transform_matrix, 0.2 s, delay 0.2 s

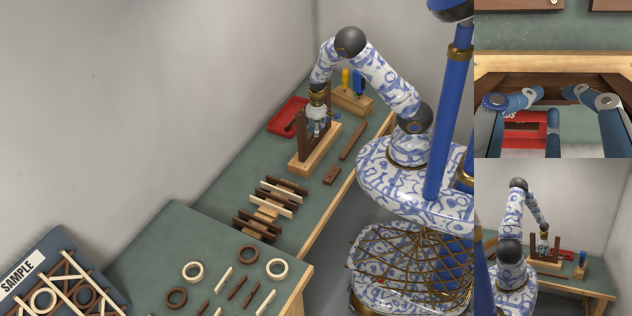R 457 -57 120, 7 -1 -100, 50 86 3, 28, tips 0 -22 147, 19 11 146, -19 11 146. Base. Camera -239 1208 1395, 49 -53 -69, -82 -55 -15
matrix: -0.862 0.502 0.071 0.457 0.502 0.865 -0.012 -0.057 -0.068 0.025 -0.997 0.120; gripper: 0.028; thumb: 0.000 -0.022 0.147; index: 0.019 0.011 0.146; middle: -0.019 0.011 0.146
base: 0.000 0.000 0.000

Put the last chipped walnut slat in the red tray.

matrix: -0.862 0.502 0.073 0.457 0.503 0.864 -0.012 -0.057 -0.069 0.027 -0.997 0.107; gripper: 0.025; thumb: 0.000 -0.020 0.146; index: 0.017 0.009 0.147; middle: -0.017 0.010 0.147
